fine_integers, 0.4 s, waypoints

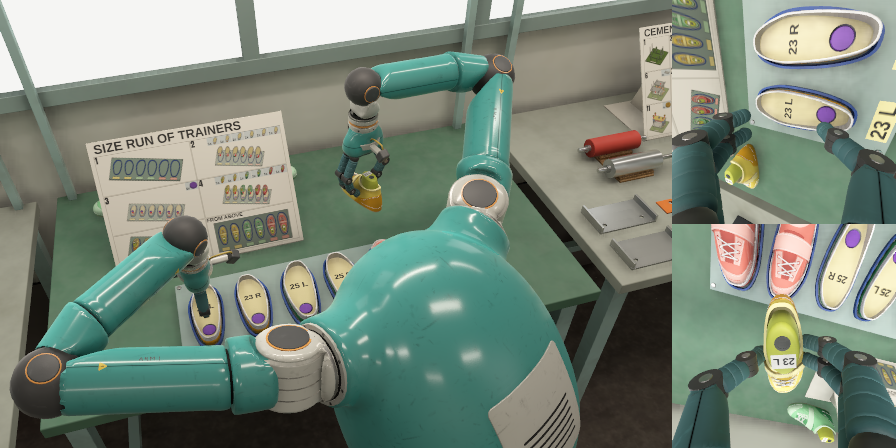R 365 -223 173, -1 0 -100, 21 98 0, 34, tips 0 -26 145, 12 25 146, -12 26 146. L 436 169 96, 31 -17 -94, -82 46 -35, 73, tips 0 45 146, 12 -44 147, -12 -44 147. Base. Camera -340 557 1015, 53 -52 -67, -72 -70 -2
36539,-22340,17259,-3307,-31176,63,3438,0,-2596,14461,1152,2517,14632,-1152,2586,14635,43629,16919,9574,-14746,25273,-4589,7264,0,4549,14553,1151,-4419,14655,-1152,-4432,14663,0,0,0

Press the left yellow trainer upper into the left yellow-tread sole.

37447,-17296,17281,-3932,-31102,61,1942,0,536,13138,1152,-150,13632,-1151,-180,13634,45604,18009,12628,-18648,22398,-3722,4721,0,3307,14453,1152,-3381,14605,-1152,-3395,14614,-30,-13,-1
